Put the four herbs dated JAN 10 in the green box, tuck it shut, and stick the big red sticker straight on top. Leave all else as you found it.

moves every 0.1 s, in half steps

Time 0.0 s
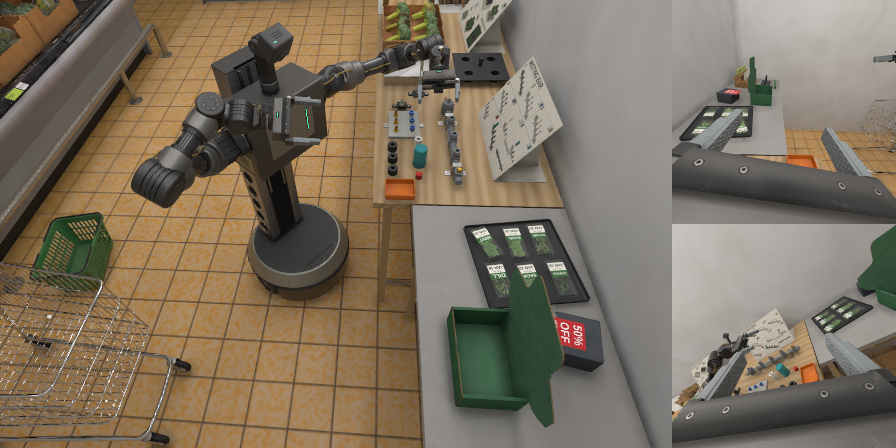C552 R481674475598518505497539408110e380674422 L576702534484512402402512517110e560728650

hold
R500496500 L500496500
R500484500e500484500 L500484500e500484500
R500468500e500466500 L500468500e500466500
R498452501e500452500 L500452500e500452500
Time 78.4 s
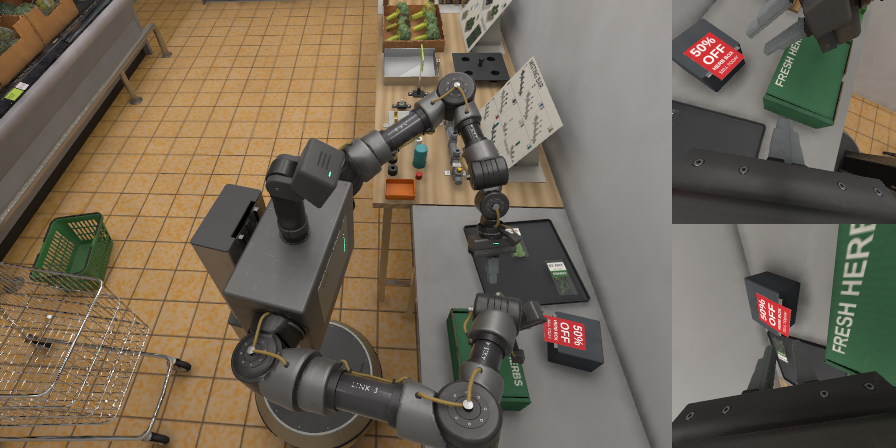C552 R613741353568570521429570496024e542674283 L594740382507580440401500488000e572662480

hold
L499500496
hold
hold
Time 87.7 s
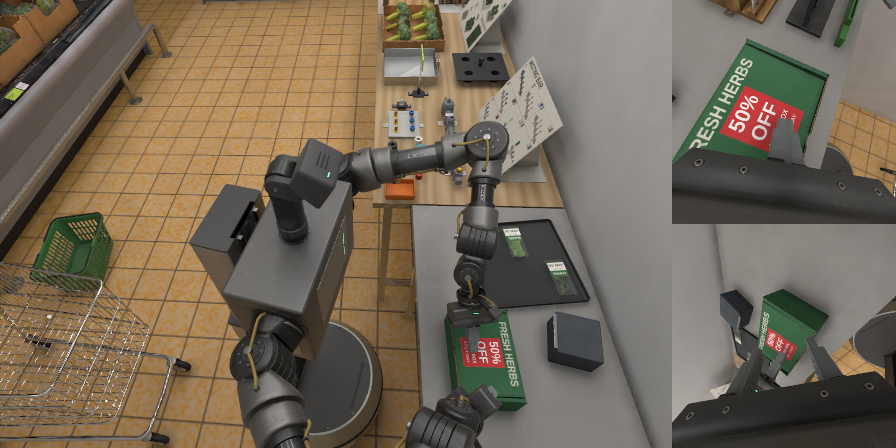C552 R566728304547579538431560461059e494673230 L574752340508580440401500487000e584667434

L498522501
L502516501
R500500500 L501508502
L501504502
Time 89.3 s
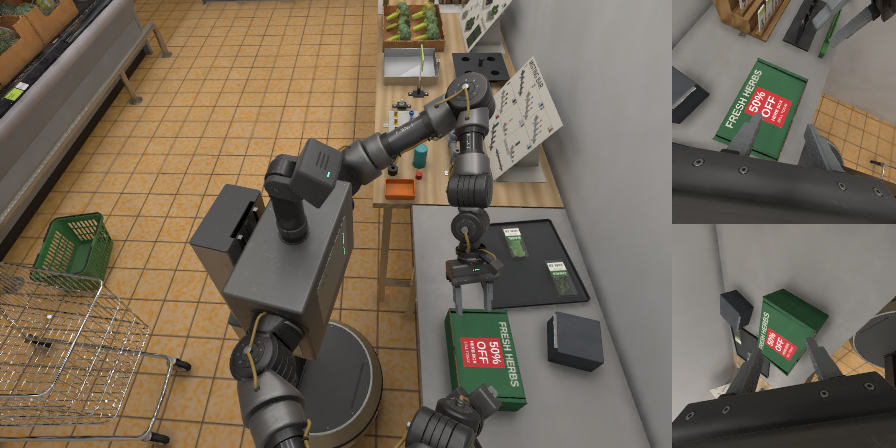C552 R566728304547579538430560461059e494673230 L572724353508580440401500487060e574646453

hold
hold
hold
hold
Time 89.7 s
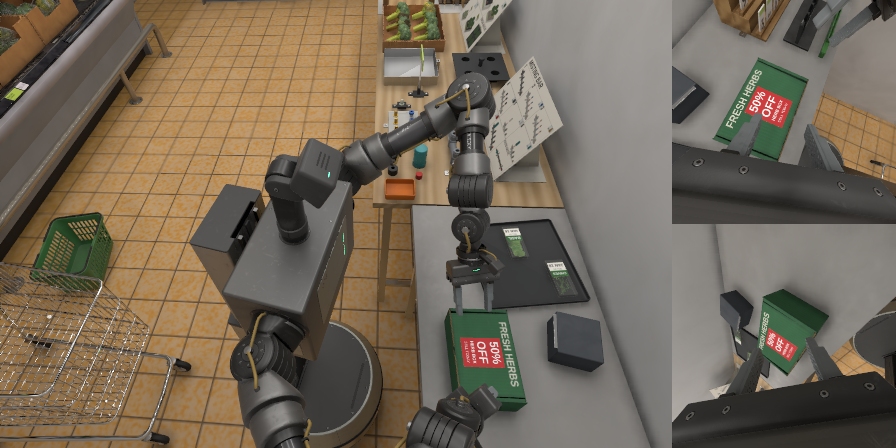C552 R566728304547579538430560461059e494673230 L572724353508580440401500487060e574646453

hold
hold
hold
hold
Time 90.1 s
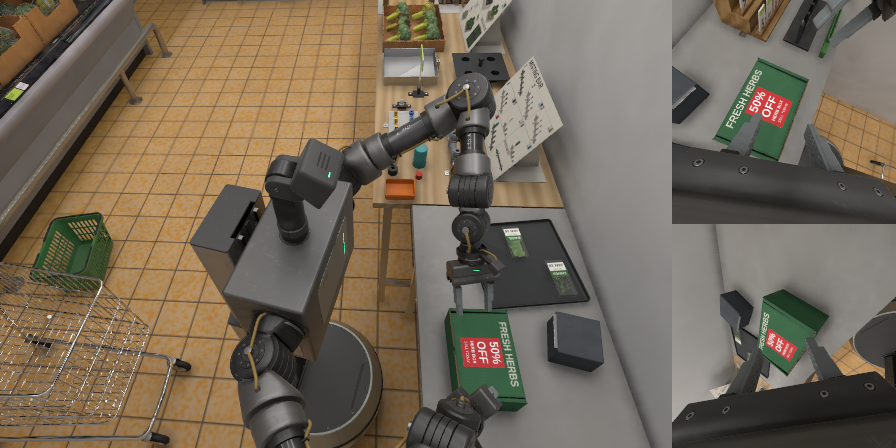C552 R566728304547579538430560461059e494673230 L572724353508580440401500487060e574646453

hold
hold
hold
hold
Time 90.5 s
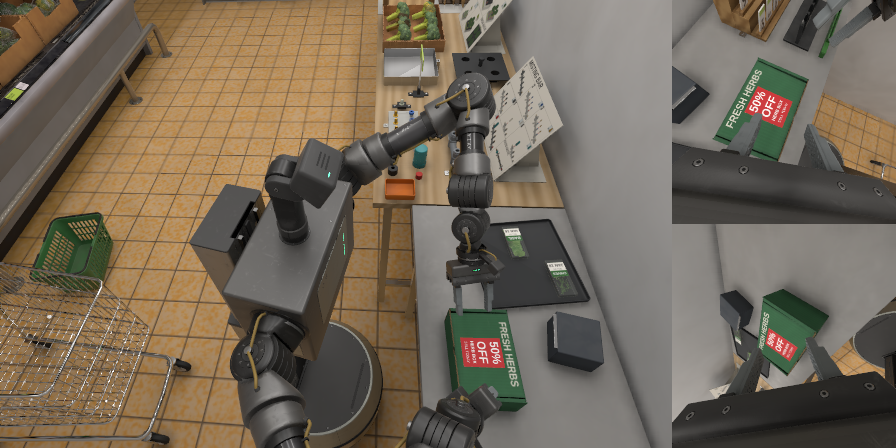C552 R566728304547579538430560461059e494673230 L572724353508580440401500487060e574646453

done
